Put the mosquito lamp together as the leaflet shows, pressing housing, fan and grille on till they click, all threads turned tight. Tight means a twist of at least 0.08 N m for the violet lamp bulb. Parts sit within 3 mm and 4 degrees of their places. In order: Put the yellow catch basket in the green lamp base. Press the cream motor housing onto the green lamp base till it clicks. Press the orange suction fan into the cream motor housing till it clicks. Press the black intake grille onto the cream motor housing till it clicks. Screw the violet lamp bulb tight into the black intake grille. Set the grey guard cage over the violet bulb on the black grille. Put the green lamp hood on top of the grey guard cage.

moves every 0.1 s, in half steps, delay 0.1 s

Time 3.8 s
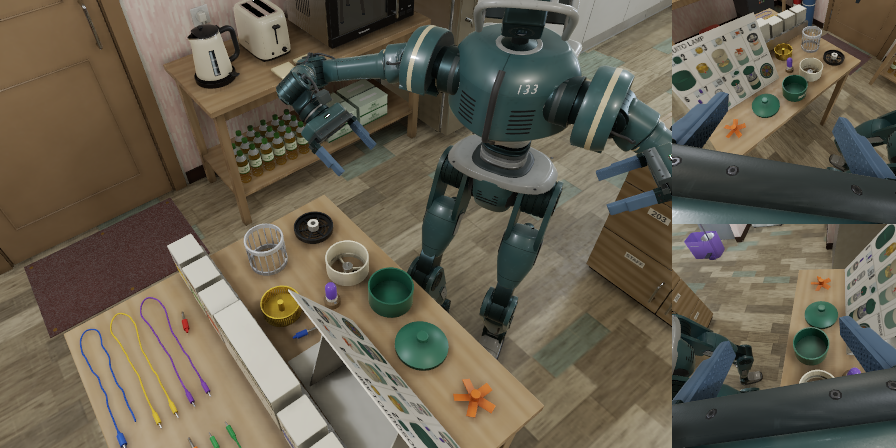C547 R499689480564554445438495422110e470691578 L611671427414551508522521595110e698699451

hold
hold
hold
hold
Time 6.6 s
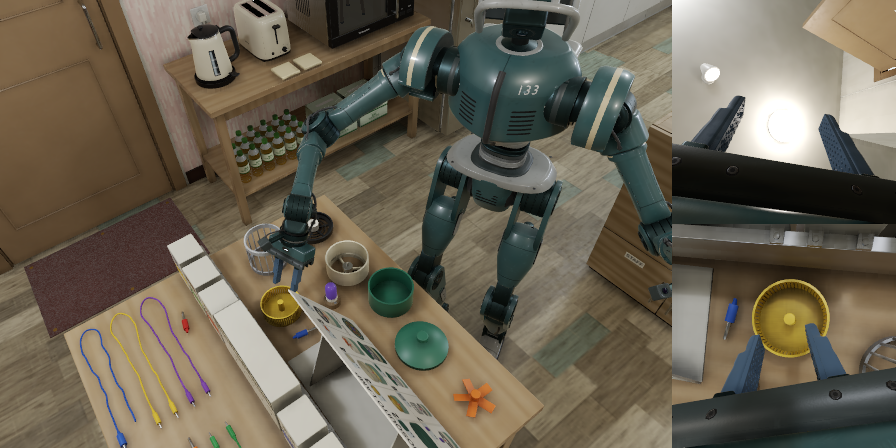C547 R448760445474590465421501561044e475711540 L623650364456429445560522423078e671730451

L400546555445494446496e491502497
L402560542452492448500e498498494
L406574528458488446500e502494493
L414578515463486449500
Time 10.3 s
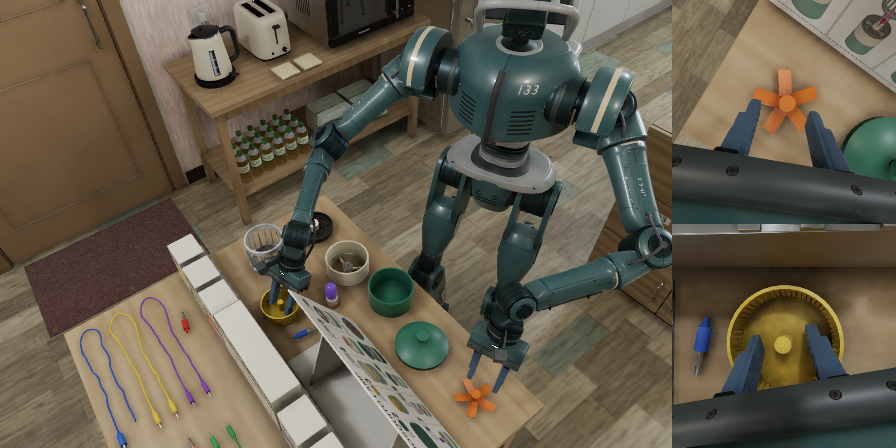C547 R444776442471589466424500565044e480716532 L559766382476591467419500558047e644710424

R500500500500500500470
hold
hold
hold
hold
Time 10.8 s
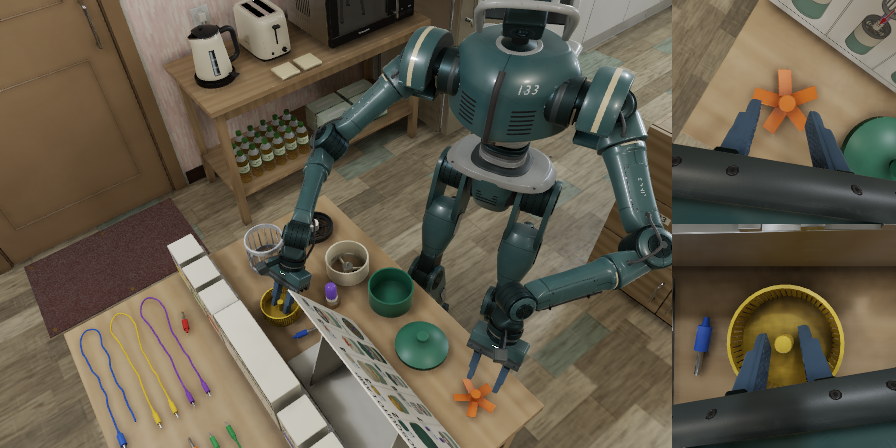C547 R444776442471589466424500565025e480716532 L559766382476591467419500558047e644710424

hold
R500500500500500500497
hold
hold
R500500500500500500496
R500500500500500500509
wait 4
R506472500500498500500
R515442500500496500500
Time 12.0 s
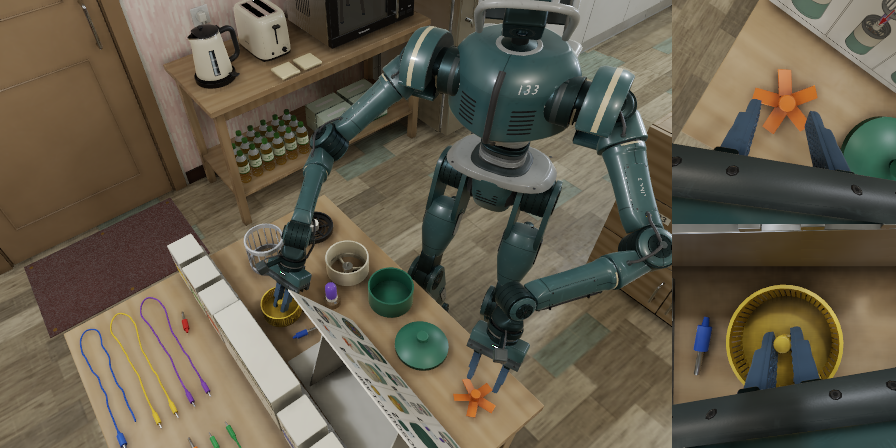C547 R444776442471589466424500565015e479716533 L559766382476591467419500558047e644710424

R532422500500490500500
R554420504502486499500
R569424505502482499500
R580434506501480497500
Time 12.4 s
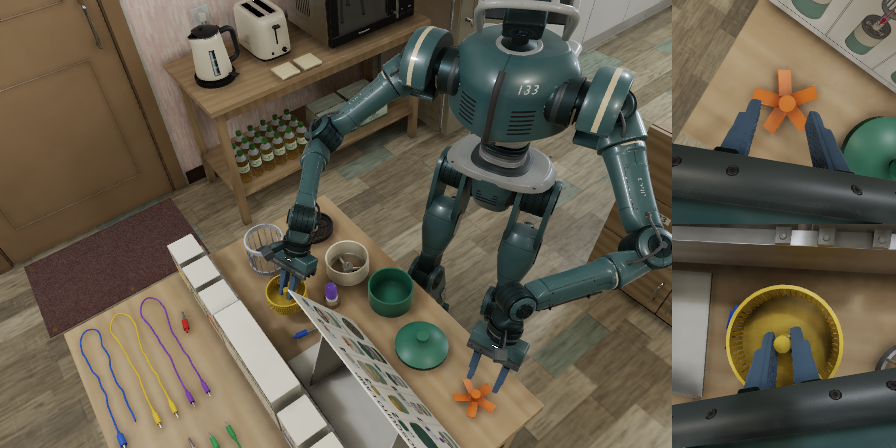C547 R451761442473589464420500560015e476713536 L559766382476591467419500558047e644710424

R592458506501480497500
R603480507502482499500
R609496507500482500500
R607500508499482498500
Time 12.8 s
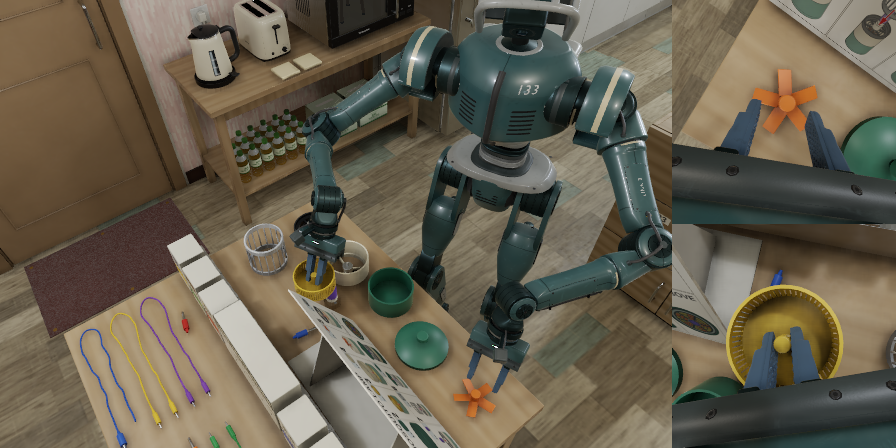C547 R471751444479590462412500548015e475712539 L559766382476591467419500558047e644710424

R608506510499482498500
R607508508500482500500
R607518508500480500500
R599526508500482500500
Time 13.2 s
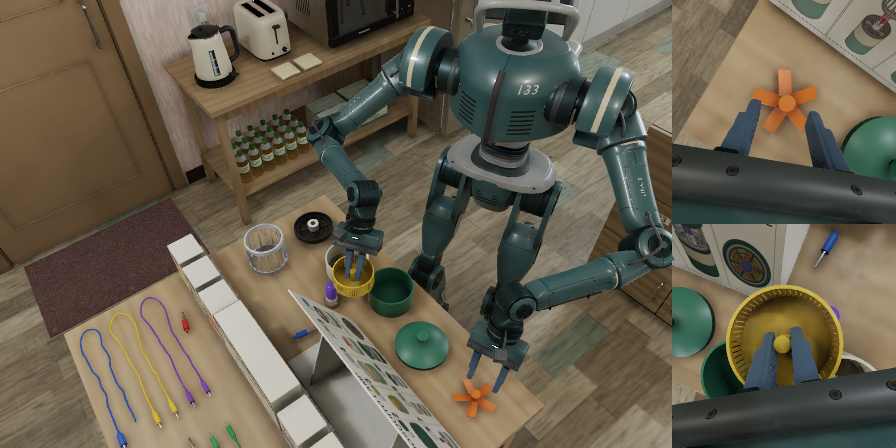C547 R498753446485590458406500534015e479718537 L559766382476591467419500558047e644710424

R584528507498486501500
R566524504498488501500
R536512501499492498500
R511504501
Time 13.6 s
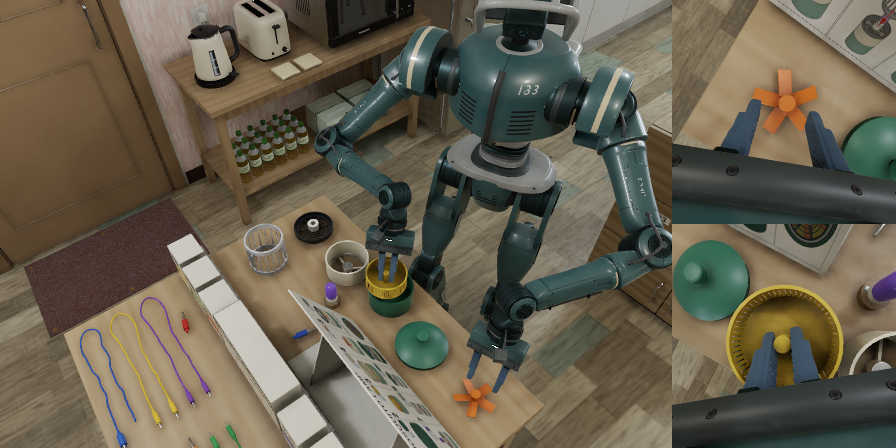C547 R515758447489589456403499523015e483722535 L559766382476591467419500558047e644710424

hold
hold
R501512502
R499522504
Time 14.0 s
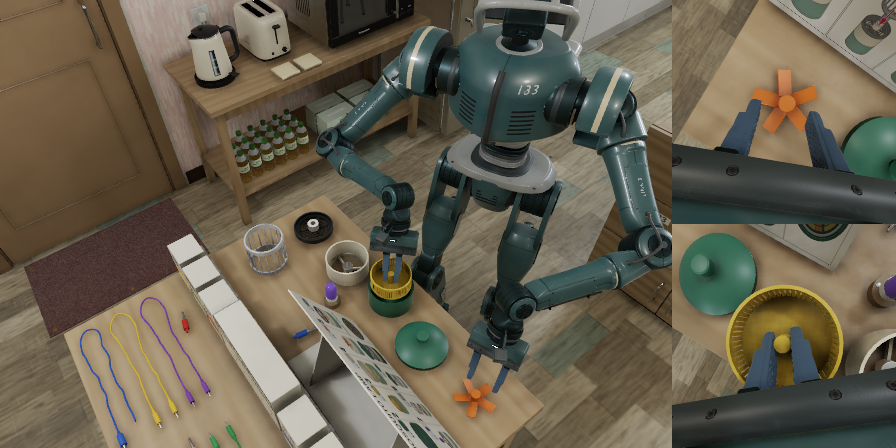C547 R515758447490589456403500523015e483722535 L559766382476591467419500558047e644710424

R499524503
R498522501
R500530500
R500536500
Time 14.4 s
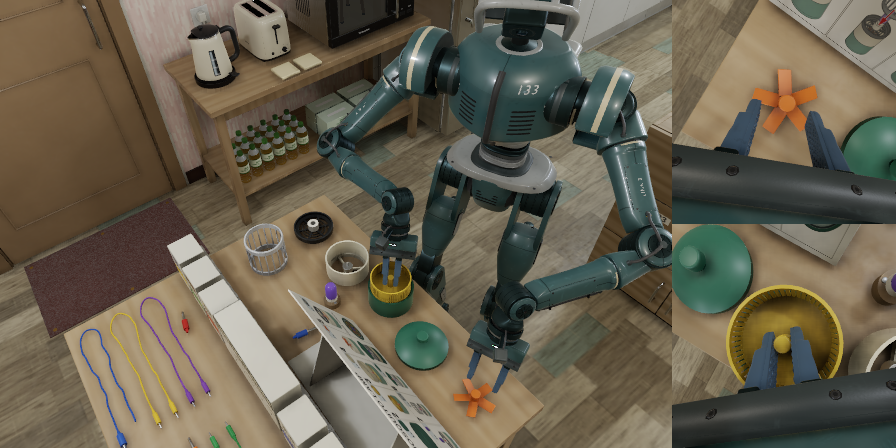C547 R515763447490589456403500523015e484723536 L559766382476591467419500558047e644710424

R500540500
R503542501
R500532500
R500518500
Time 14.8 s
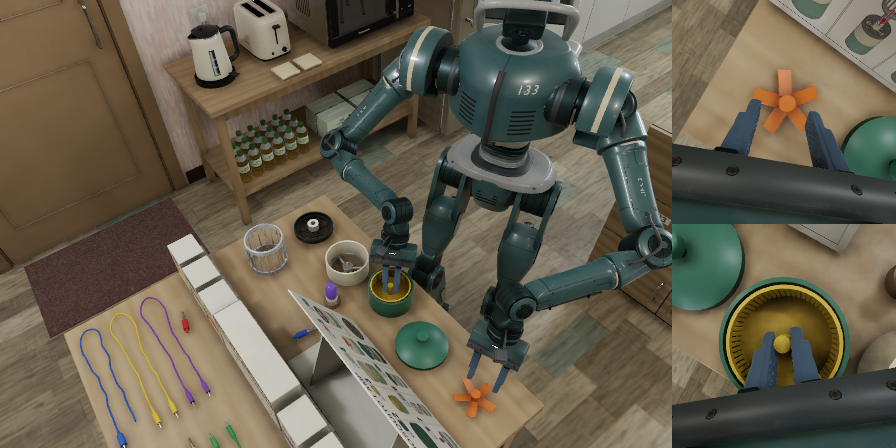C547 R515772447490590457403500523015e486726538 L559766382476591467419500558047e644710424

hold
hold
hold
R500500500500500500519
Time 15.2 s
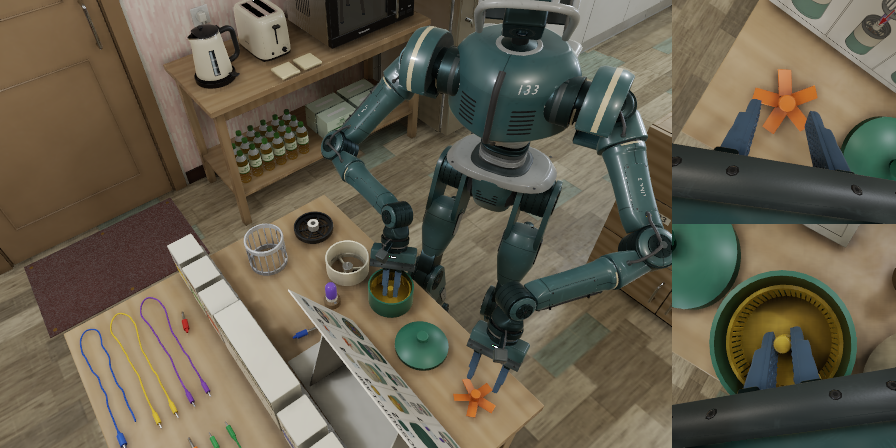C547 R515775447490589456403500523015e487727538 L559766382476591467419500558047e644710424

hold
hold
hold
hold
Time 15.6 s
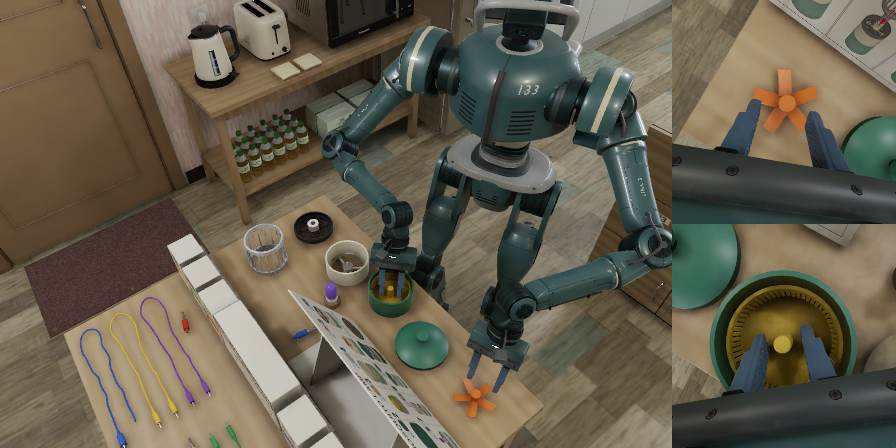C547 R515775447490589456403500523034e487727538 L559766382476591467419500558047e644710424

hold
R500472500
R498446501
R490438507504504499500
R478446517509508495504
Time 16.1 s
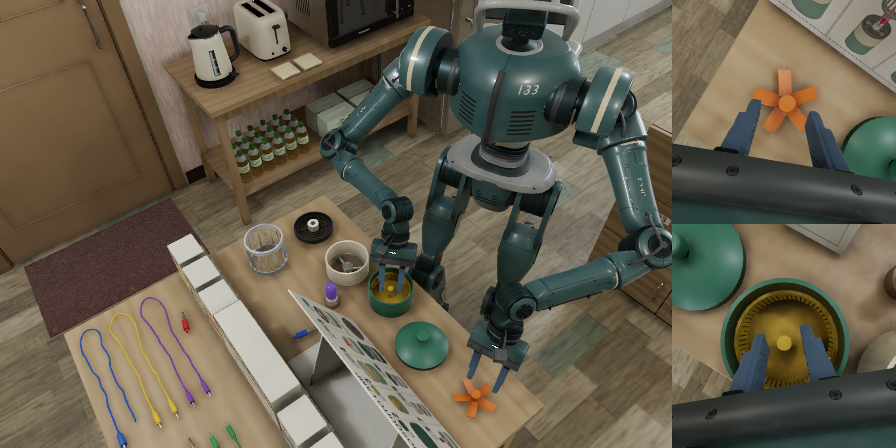C547 R515769448490589456403500523034e485725538 L559766382476591467419500558047e644710424

R462462533516512491500
R450476547524518488507
R442488556527520487500
R440496557527520487510
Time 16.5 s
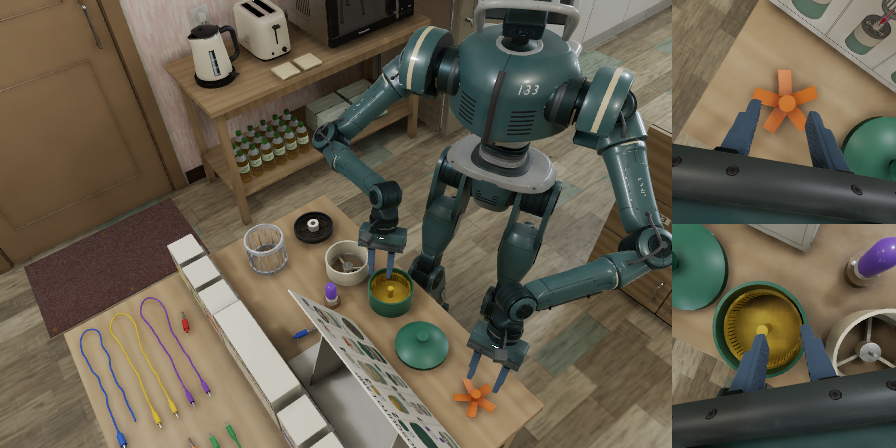C547 R507760455492594468405503532034e480720540 L559766382476591467419500558047e644710424

R438498555528522489500
R440498555527522491506
R447500551525520494500
R455502544522516495500
